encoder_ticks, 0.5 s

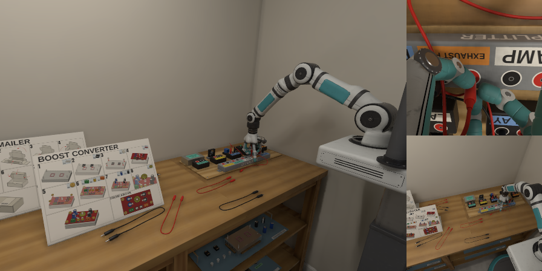R joints 2 58 80 -6 42 -32, 685 -40 54, 1 -8 -100, 82 57 -4, 9, tips 0 -12 132, 102 -33 138, 7 10 131, -8 11 132, -107 -35 135. Torso joints 814. Base. Camera -198 1065 570, 75 -59 -28, -61 -79 4
2071,2703,2956,1974,2526,1683,9,0,-12,132,102,-33,138,7,10,131,-8,11,132,-107,-35,135,814,0,0,2048

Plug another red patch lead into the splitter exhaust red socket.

2074,2707,2954,1974,2524,1679,0,0,-5,127,96,-31,141,4,5,128,-4,6,128,-102,-33,139,814,0,0,2048
